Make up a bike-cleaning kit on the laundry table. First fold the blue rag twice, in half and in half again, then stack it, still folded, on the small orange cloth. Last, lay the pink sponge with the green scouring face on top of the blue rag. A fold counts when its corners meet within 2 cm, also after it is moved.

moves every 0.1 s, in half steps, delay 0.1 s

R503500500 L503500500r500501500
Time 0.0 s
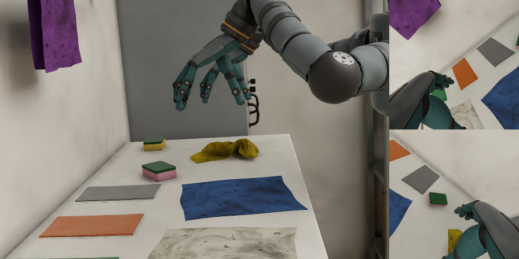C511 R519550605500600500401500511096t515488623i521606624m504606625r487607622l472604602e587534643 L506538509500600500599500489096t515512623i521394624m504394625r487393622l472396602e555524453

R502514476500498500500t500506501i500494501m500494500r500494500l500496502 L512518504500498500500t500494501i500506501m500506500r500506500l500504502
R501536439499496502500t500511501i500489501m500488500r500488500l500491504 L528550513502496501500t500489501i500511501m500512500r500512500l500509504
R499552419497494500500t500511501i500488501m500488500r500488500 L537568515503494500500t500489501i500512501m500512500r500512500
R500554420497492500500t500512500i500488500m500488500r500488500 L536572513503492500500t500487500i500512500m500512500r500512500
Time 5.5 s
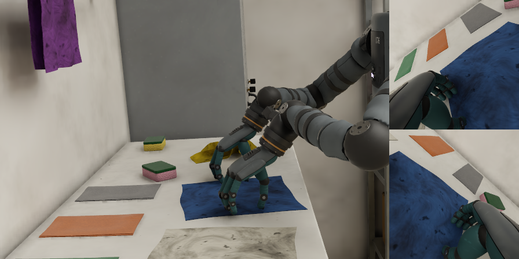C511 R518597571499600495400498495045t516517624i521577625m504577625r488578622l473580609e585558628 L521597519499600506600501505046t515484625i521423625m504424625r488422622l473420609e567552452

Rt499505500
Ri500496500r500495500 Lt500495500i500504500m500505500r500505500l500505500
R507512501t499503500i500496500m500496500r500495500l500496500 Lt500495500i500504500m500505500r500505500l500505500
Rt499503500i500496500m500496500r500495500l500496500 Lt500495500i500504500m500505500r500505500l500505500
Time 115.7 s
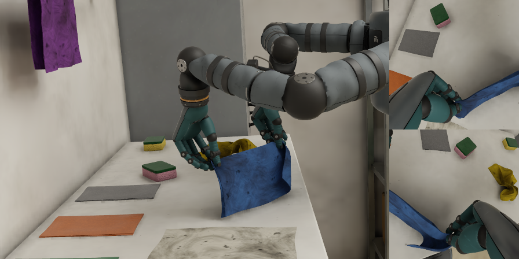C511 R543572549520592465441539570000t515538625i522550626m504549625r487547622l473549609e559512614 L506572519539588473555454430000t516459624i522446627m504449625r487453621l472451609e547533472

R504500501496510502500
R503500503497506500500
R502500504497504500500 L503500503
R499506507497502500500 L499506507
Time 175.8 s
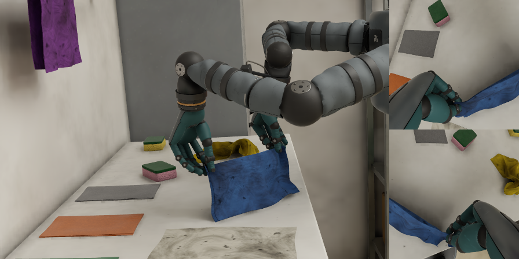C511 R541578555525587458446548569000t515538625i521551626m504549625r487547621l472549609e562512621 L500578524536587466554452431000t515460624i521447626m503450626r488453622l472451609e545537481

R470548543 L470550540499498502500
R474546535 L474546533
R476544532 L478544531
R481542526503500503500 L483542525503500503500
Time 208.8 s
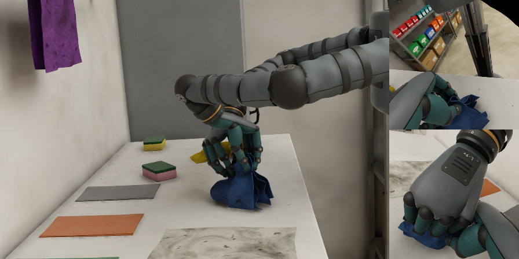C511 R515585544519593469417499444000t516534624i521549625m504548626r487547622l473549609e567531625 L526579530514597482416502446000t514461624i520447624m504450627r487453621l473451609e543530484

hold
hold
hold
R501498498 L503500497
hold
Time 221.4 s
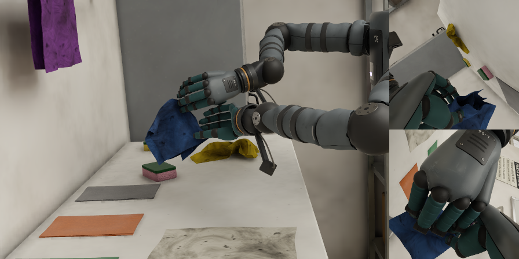C511 R492545550411529534463493408000t516534624i521549625m504548626r487547622l473549609e561512618 L501561544410517540459491409016t515470625i521438625m504438625r488439622l472436609e568544447

Lt500495500i500505500m500505500r500506500l500505500
Lt500495500i500505500m500506500r500506500l500505500
Lt500495500i500506500m500506500r500506500l500505500
Lt500494500i500506500m500506500r500506500l500505500
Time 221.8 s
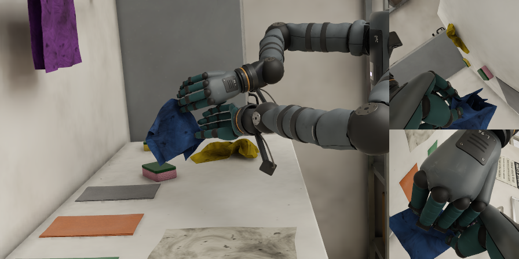C511 R492545550411529534463493408000t516534624i521549625m504548626r487547622l473549609e561512618 L501561544410517540459491409006t515466625i521444626m504444626r488446622l472442609e568544447

Lt500494499i500506499m500507499r500506500l500505500
Lt499494499i500507498m500507499l500505500
Lt500492499l500505500
Lt500487496i499507498m501504498
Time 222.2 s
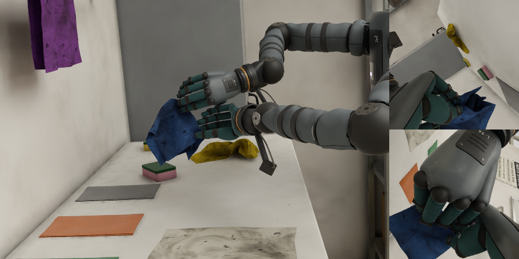C511 R492545550411529534463493408000t516534624i521549625m504548626r487547622l473549609e561512618 L501561544410517540459491409000t515464625i521448626m504449627r488452622l472448609e568544447

Lt503470487i498515494m501508495
Lt506456475i497524488m501513492
Lt507453472i498526486m501514492
hold
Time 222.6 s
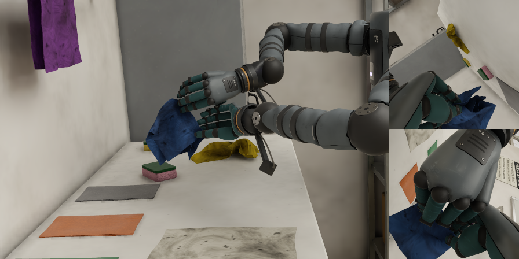C511 R492545550411529534463493408000t516535624i521549625m504548626r487547622l473549609e561512618 L501561544410517540459491409000t515462625i520449626m506449626r488452622l472451609e568544447

hold
hold
L506500502m501515492
hold
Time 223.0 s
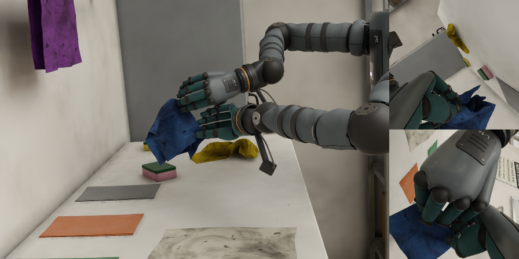C511 R492545550411529534463493408000t516535624i521549625m504548626r487547622l473549609e561512618 L501561544410517540459491409000t516461625i521449626m504449626r488452622l472451609e568545447

hold
Li497527486
hold
hold
Lt506455473
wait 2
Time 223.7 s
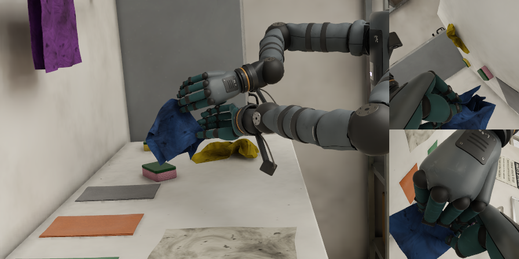C511 R492545550411529534463493408000t516535624i521549625m504548626r487547622l473549609e561512618 L501561544410517540459491409000t516460625i521449626m502450626r488452622l472451609e568545447

Lm503515492
hold
hold
hold
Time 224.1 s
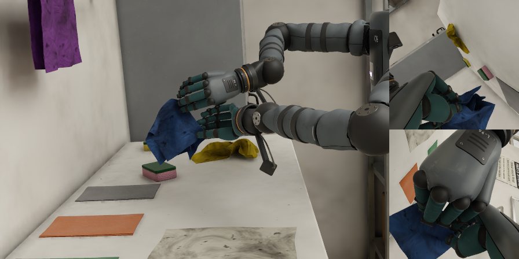C511 R492545550411529534463493408000t516535624i521549625m504548626r487547622l473549609e561512618 L501561544410517540459491409000t516460625i521449626m504450626r488452622l472451609e568545447

hold
hold
hold
hold
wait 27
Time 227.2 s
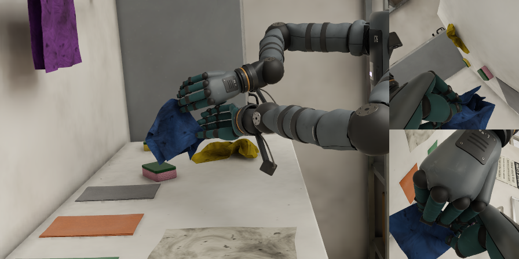C511 R492545550411529534463493408000t516535624i521549625m504548626r487547622l473549609e561512618 L501561544410517540459491409000t516460625i521449626m504450626r488452622l472451609e568545447

hold
hold
R500496503500498497500 L503494503498498499500
R493476505497494487500 L506468505494494488500
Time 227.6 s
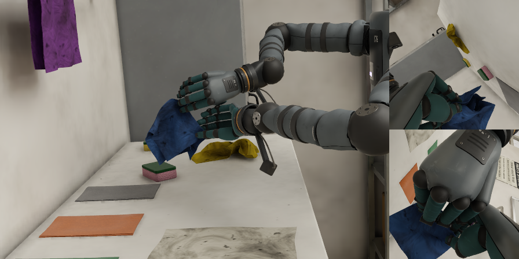C511 R492545550411530533463493407000t516535624i521549625m504548626r487547622l473549609e561512618 L501561544410517539459491409000t516460625i521449626m504450626r488452622l472451609e568545447

R489452507493490477500 L508442506492490475500
R488444506491488470500 L508430506491486470500
R488448506490486468500 L505432507491486470500r500501499
R487454503491486470500 L503440505493488471500
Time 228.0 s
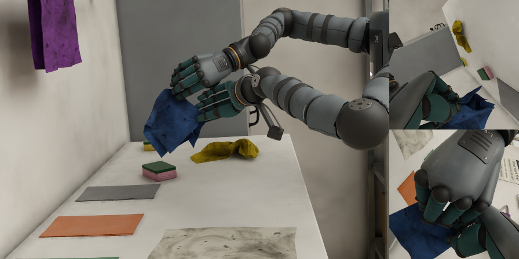C511 R488535550417550523470494405000t516535624i521549625m504548626r487547622l473549609e565498621 L502548544412538529466492406000t515460625i521449626m504450627r488452622l472451609e562541451

R487460503493488471500 L502444504493488471500
R490466500494490472500 L503450503494488472500
R490470500495492475500 L503458503496490473500
R490474500495492475500 L500460503496490473500
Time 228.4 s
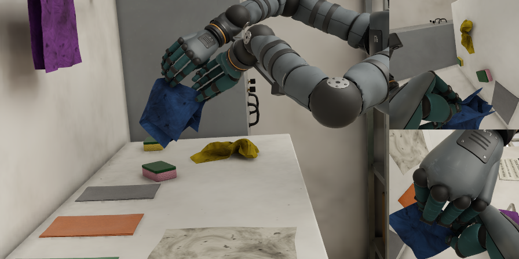C511 R486528550427567514477495403000t516535624i521549625m504548626r487547622l473549609e568487617 L502538545421558520472495404000t514459625i521449626m504450627r487452622l472451609e554532457

R489476501496490471500 L499458504496490473500
R488478498495488468500 L499458504496490471500
R490480497496488466500 L497458503496488466500
R493484497498488468500 L497460503498488468500
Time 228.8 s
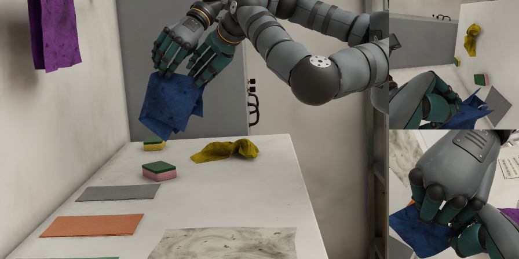C511 R483523549445583507483497402000t516535624i521549625m504548626r487547622l473549609e563491611 L501530545435575512479497402000t514459625i521449626m504449627r487452622l472451609e548523465

R494488495498490470500 L499464502498490470500
R494490495499492473500t505541478 L499470502499492473500
R498494499500494482500t503534484i498482491m500493495r500504500l498504501 L500480503500494484500
Rt500512496i500502499m500508499r499514501l498513502
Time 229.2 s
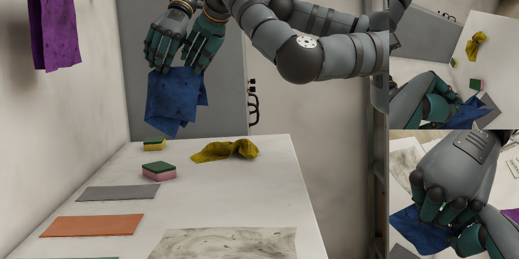C511 R481522548462592502490498401000t516535624i521550625m504549626r487547622l473549609e558494597 L501524545450586507485500401000t514459624i521449626m504449627r487452622l472451609e545517471

Rt499490500i500519500m500519499r498526502l499519501 L504498501500500500500
Rt498484501i500520501m501518500r500518500l501520500
Rt498480501i500522499m501518499r502509499l501513499
Rt499490501i500510499m500510500r502505498l501508499
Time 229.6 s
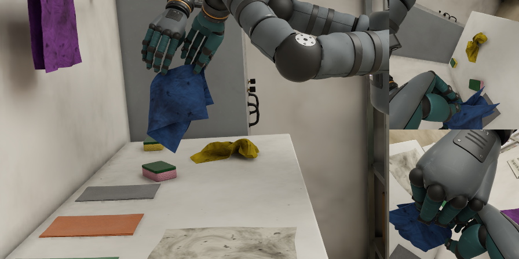C511 R481522548462592502490498401031t515523624i521570626m504568625r487569622l472571610e557494597 L501524545451587507485500401000t514459624i521449626m504449627r487452622l472451609e545516471

Rt500498500i500503499m500504500
hold
R507484503t500499500i500500501m500501500r500503500l500503500
R511464506t500499500i500501500
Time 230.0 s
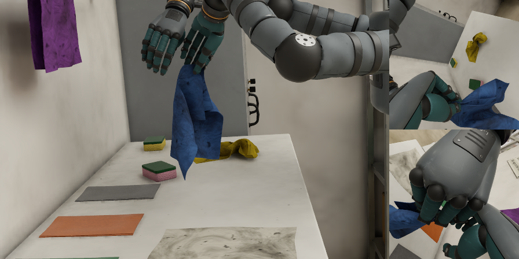C511 R481520549462592503489498401038t515521624i521573625m504573625r488573621l472575609e558493596 L501524545450587507485500401000t514459624i521449626m504449627r487452622l472451609e545517471

R515464510i500501500
R517482514498502499500t500499500i500501500m500501500r500501500l500501500
R521494525498506499500t500498500i500502500m500502500r500502500l500502500
R525502536497512497500 L502500501
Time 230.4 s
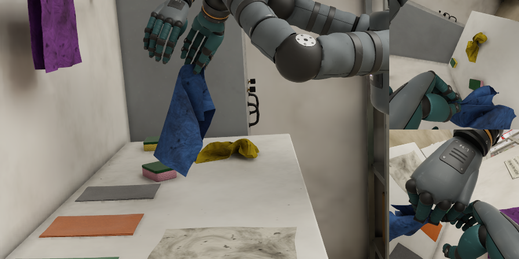C511 R484515551463593503487498401041t515519624i521575625m504575625r488575622l472577609e559491600 L501524545450587507485500401000t514459624i521449626m504449627r487452622l472451609e545517471

R530508545497518495500e520494560
R534512551498524493500e529492562
R537514556495528493500e532496565
R539516560493530492500e536498563
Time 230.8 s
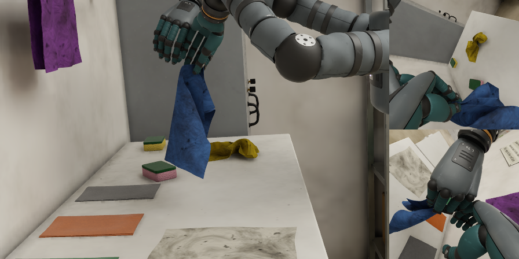C511 R491518563467594506470496405043t515518624i521576625m504576625r488576622l472578609e566489616 L501524545450587507485500401000t514459624i521449626m504449627r487452622l473451609e545517471

R539518563493532492500
R538516561493534492500 Lt506461478i497524488m502514492
R537518556493534492500 Lt505468484i497520491m501512493
R537518550493534492500 Lt503475490i498516493m502510495
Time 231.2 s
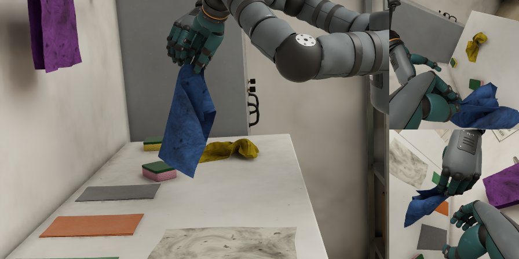C511 R499522576475596508447493416043t515518624i521576625m504576625r488576622l472578609e577489629 L501524545450587507485500401000t514459624i522448626m501450627r488452622l472451609e545517471

R533518545493532492500 Lt503477491i498515494
R531518538495528493500t500498500i500501500m500501500r500502500l500502500
R529518531495526493500e529498521
R527518530494526495500e527496517
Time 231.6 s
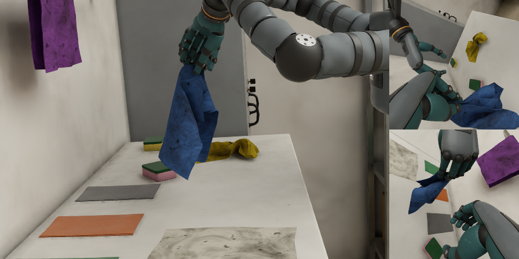C511 R506526585482598509429493430045t514517624i521577625m504577625r488578621l472580609e585489636 L501524546450587507485500401000t516459625i524448626m505449628r488453622l472451609e545517471

R527520530494526495500
R529520528495526493500
R527522527495526496500
R525522526495528496500
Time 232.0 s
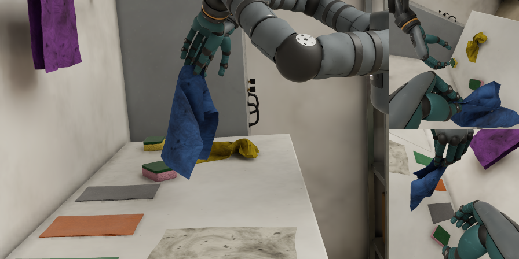C511 R511530591486599507417493444046t514516624i521577625m504577625r488578621l472580609e590489640 L501524546450587507485500401000t516459625i524448626m505449628r488453622l472451609e545517471

R527524524494528495500
R525524523494526498500
R525526520494526498500
R525526520493526497500
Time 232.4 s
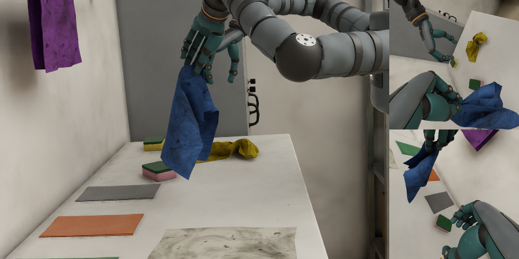C511 R517537597490599505406493466046t514516624i521577625m504577625r488578621l472580609e598493644 L501524546450587507485500401000t516459625i524448626m505449628r488453622l472451609e545517471

R525526517494526498500
R524528515494526498500
R523530513494526498500
R522530510494526498500
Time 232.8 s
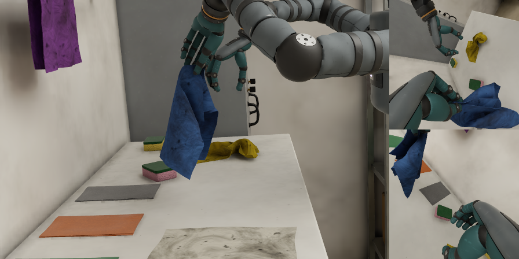C511 R521542601492600502402493483046t514516624i521577625m504577625r488578621l472580609e601496647 L501524546450587507485500401000t516459625i524448626m505449628r488453622l472451609e545517471

R515520504496518499500
hold
hold
R503498497
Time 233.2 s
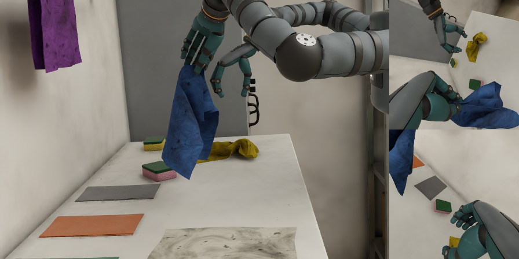C511 R523546602493600500400493494046t514516624i521577625m504577625r488578621l472580609e603498648 L501524546450587507485500401000t516459625i524448626m505449628r488453622l472451609e545517471

hold
hold
hold
R504498495 L502498494
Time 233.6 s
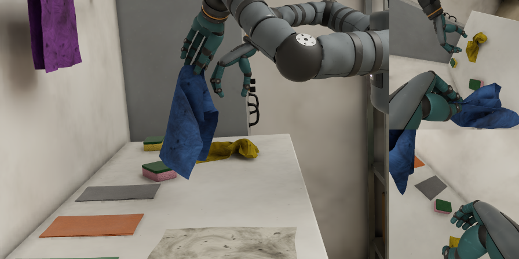C511 R523546602493600500400493494046t514516624i521577625m504577625r488578621l472580609e603498648 L501524546450587507485500401000t516459625i524448626m505449628r488453622l472451609e545517471

hold
hold
hold
hold
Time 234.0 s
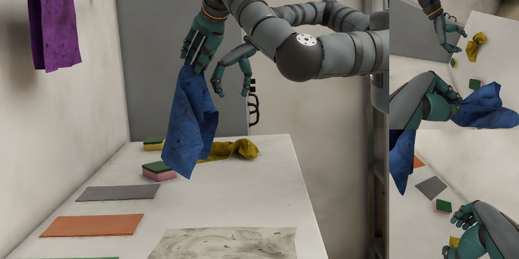C511 R523546602493600500400493494046t514516624i521577625m504577625r488578621l472580609e603498648 L501524545450587507485500401000t516459625i524448626m505449628r488453622l472451609e545517471

hold
hold
hold
hold
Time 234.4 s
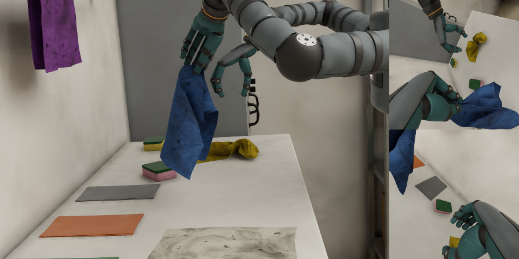C511 R523546602493600500400493494046t514516624i521577625m504577625r488578621l472580609e603498648 L501524545450587507485500401000t516459625i524448626m505449628r488453622l472451609e545517471

hold
hold
hold
hold
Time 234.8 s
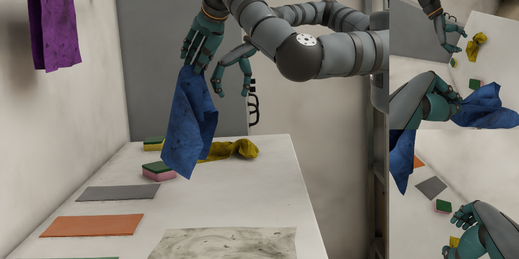C511 R523546602493600500400493494046t514516624i521577625m504577625r488578621l472580609e603498648 L501524545450587507485500401000t516459625i524448626m505449628r488453622l472451609e545517471

L459500506502496510500
L420506513505494519500
L444528509503496515500t502474489i495517493m500511494
R501500498 L489550501499498507500t503470486i495519492m500512493
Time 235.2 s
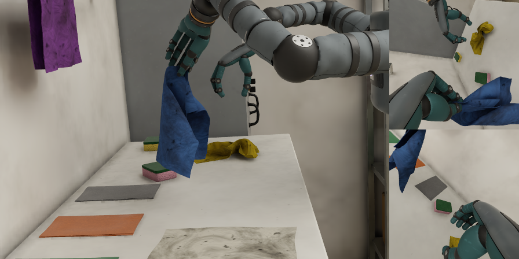C511 R523546602493600500400493494046t514516624i521577625m504577625r488578621l472580609e603498648 L490526547443582507488501401000t516459625i525449626m505449628r488453622l472451609e544519474

L525562495499500502500t502471486i494518492
L549566491501500496500t502476490i494514494m501510494e515534466
L566562489500500490500m502510495e519528461
L574556488499500486500e518528468
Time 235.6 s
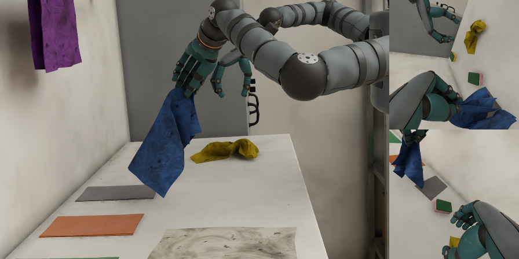C511 R524546602493600500400493494046t514516624i521577625m504577625r488578621l472580609e603498648 L499540546445583507488500401000t514459625i523448626m503449627r488453622l472451609e548526466

L573556490497500485500t504472488i496518492m502511494
L568558489499500486500t505468485i496520491m502513493
L568562489499500486500t505465481i496523489m502514492
L568564489499500486500t506461478i496525488m503515492
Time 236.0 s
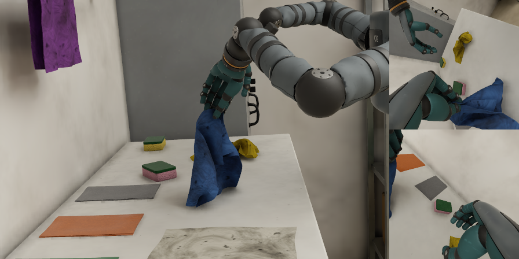C511 R523546602493600500400493494046t514516624i521577625m504577625r488578621l472580609e603498648 L514554544454589505489500401000t514458625i522448626m502449627r488453622l472451609e552533460

L564566490499500489500t507458475i496527486m503516491
L562564491499500489500
L556562491499500489500t506466482i497522490m503513493
L549560493499500489500t504473488i497518492m502512494
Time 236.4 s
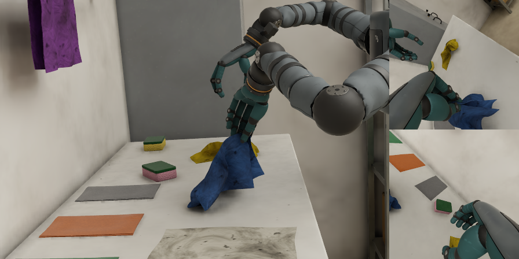C511 R523546602493600500400493494046t514516624i521577625m504577625r488578621l472580609e603498648 L528568542462592504489500401000t514458625i522448626m504449628r488453622l472451609e558539455

L545560493500500490500t503478491i498516494m501510495
L542558493499500492500
L539556493498500490500t502477490m499511494
L536556493499502492500i493511495
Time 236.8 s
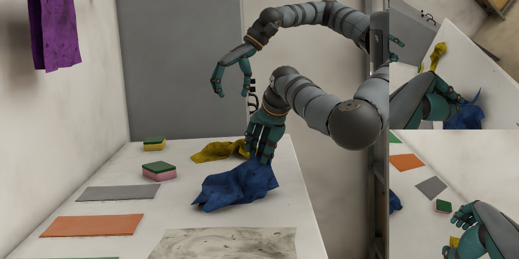C511 R523546602493600500400493494046t514516624i521577625m504577625r488578621l472580609e603498648 L537581541469595503489500401000t514459625i527452625m503448628r488453621l472451609e563545452

L533554494499500492500
L528548494499500492500
L517530495i495512495
L507510498
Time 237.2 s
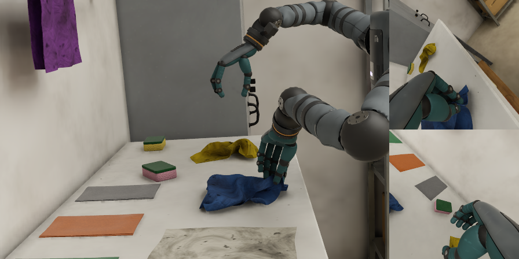C511 R523546602493600500400493494046t514516624i521577625m504577625r488578621l472580609e603498648 L543591540474597503488500401000t512459625i525450626m502448628r488453621l472451609e567549451

hold
hold
hold
hold
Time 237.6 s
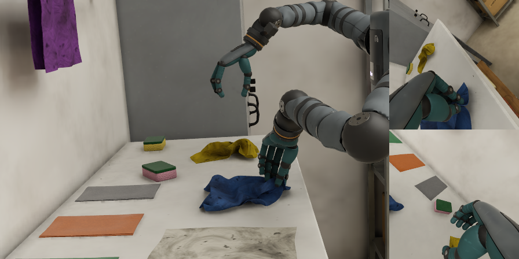C511 R523546602493600500400493494046t514516624i521577625m504577625r488578621l472580609e603498648 L543591540474597503488500401000t513459625i526452625m502448628r488453621l472451609e567549451

hold
L500500500
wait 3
Rt501506500i500495500m500495500r500495500l500495500 Lt504479492i494509496m502509495r500499500l500499500
Ri500490500r500490500l500490500 Lt503493497i496500499m502499497r499491501l499493501
Ri500495500m500495500r500495500 Lt503509499i497486501m501490497r500484501l499483501
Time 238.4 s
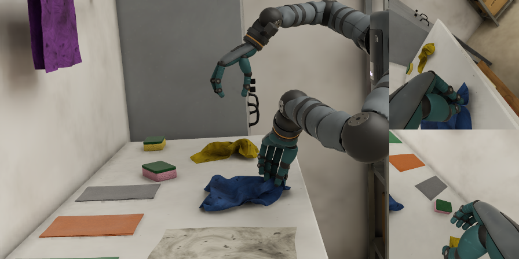C511 R523546602493600500400493494041t515518624i521575625m504575625r488576622l472578609e603498648 L543591540474597503488500401000t512459625i523451625m503448628r487452622l472450609e567549451

Rt500504500i500495500m500495500r500495500l501495500 Lt504514500i499484500m501487499r500480501l500481500
Rt500504500m500495500r500497500l501498500 Lt505515500i499481499m501486499r501487499
Ri500497500 Lt501510500i499489499m500491500
Rt500504500i500497500m500499500 Lt500503500i499496500m500497499
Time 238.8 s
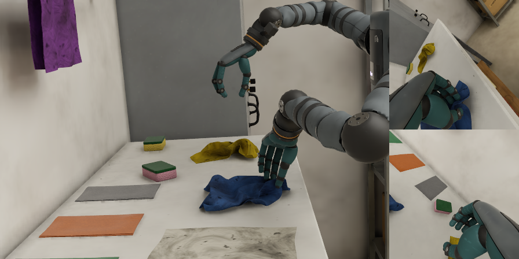C511 R523546602493600500400493494029t515524624i521568625m504568625r488569622l473570609e603498648 L543591540474597503488500401024t515473624i521434625m504434626r488433622l472431610e567549451

Rt501515496i500492498m500496499
R504502495t500503500i500498500m500499500 L505488497t499501500i500499500m500499500r500498500l500498500
R506506492t500498500i500502500m500500501 L512468494
R509510486t499493502m500502501 L512458492
